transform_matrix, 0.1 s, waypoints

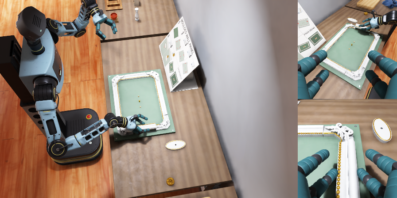R 557 -344 75, 83 -1 -56, -1 -100 0, 56, tips 19 -36 131, 19 36 131, -19 23 132, -19 -24 132. L 424 155 348, 42 -74 -53, -87 -50 0, 63, tips 19 40 131, 19 -39 131, -19 -39 131, -19 39 131. Base. Camera 454 -1023 1486, 9 52 -85, 99 -17 1
right matrix: 0.560 -0.010 0.829 0.557 -0.005 -1.000 -0.009 -0.344 0.829 0.000 -0.560 0.075; gripper: 0.056; thumb: 0.019 -0.036 0.131; index: 0.019 0.036 0.131; middle: -0.019 0.023 0.132; ring: -0.019 -0.024 0.132
left matrix: 0.264 -0.868 0.421 0.424 -0.458 -0.497 -0.737 0.155 0.848 0.002 -0.529 0.348; gripper: 0.063; thumb: 0.019 0.040 0.131; index: 0.019 -0.039 0.131; middle: -0.019 -0.039 0.131; ring: -0.019 0.039 0.131
base: 0.000 0.000 0.000

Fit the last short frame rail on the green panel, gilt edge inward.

right matrix: 0.560 -0.008 0.829 0.557 -0.006 -1.000 -0.005 -0.343 0.829 -0.002 -0.560 0.069; gripper: 0.055; index: 0.019 0.037 0.131; middle: -0.019 0.004 0.127; ring: -0.019 -0.005 0.126
left matrix: 0.271 -0.861 0.431 0.424 -0.455 -0.509 -0.731 0.155 0.848 0.002 -0.530 0.348; thumb: 0.019 0.039 0.131; index: 0.019 -0.040 0.131; middle: -0.019 -0.040 0.131; ring: -0.019 0.040 0.131
